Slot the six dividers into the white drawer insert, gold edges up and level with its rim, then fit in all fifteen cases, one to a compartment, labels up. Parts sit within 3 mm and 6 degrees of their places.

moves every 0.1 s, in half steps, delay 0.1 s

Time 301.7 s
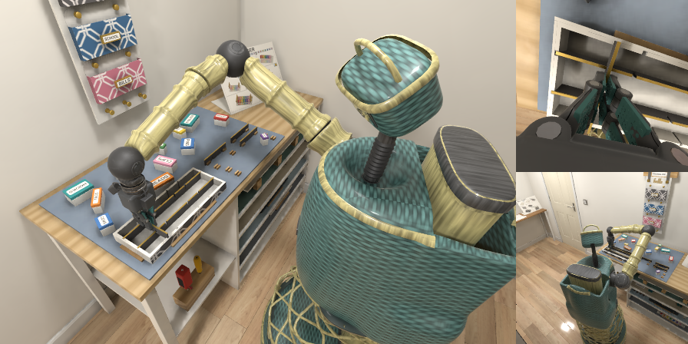C541 R418674392500600500551500586003e481582489

R500522498
R502516498
hold
hold
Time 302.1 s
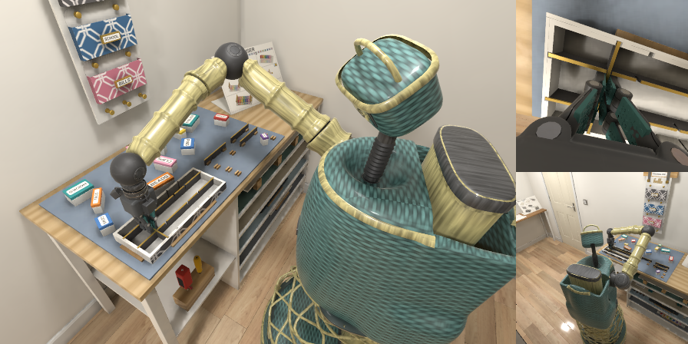C541 R418678392500600500551500586004e480584489

R500502500
hold
R500502500500500498510
R500502500500500498508
R500500500
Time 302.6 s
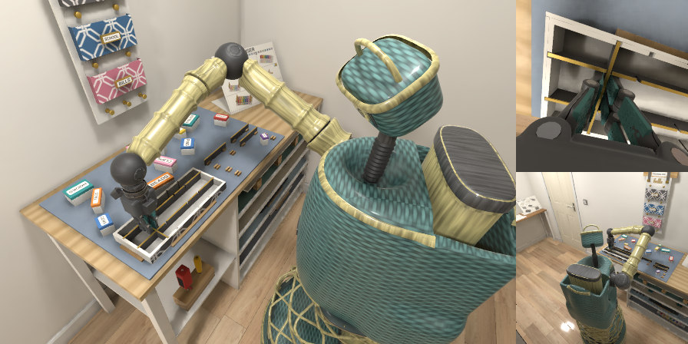C541 R418678392500600500551500586009e480584489

R500494500
R500490500
R500476500
R502458502500498500500
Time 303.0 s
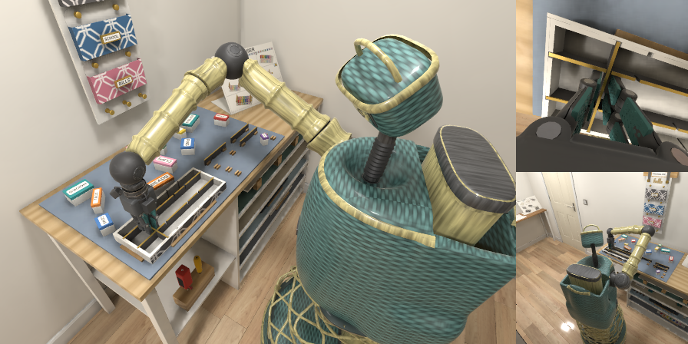C541 R418677392501600500551500586014e480583489

R507452513500492502500
R511460530500484502506
R521478561500470500500
R534494589500458500500e544522589
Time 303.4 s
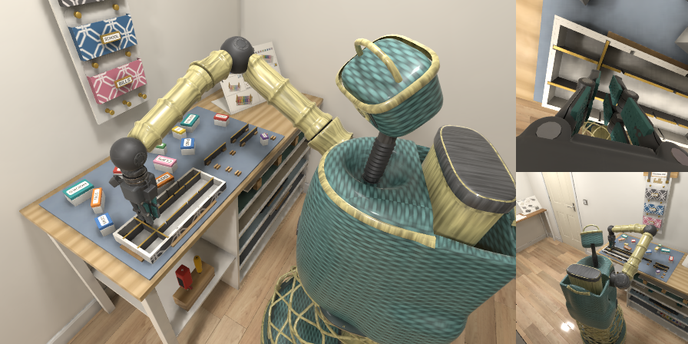C541 R420668397500600500542500591020e484580493

R540500610500452500500e556530605
R544500619500450500500e569530608
R546500619500448500500e576532604
R547500621502448500500e581536601
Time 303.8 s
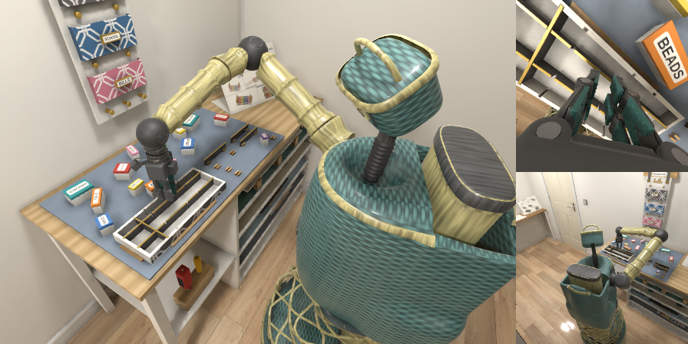C541 R428668418499600500512500599020e497585514

R547500623502448498500
R547500623502448498500
R547500621502450500500
R547500621502450500500
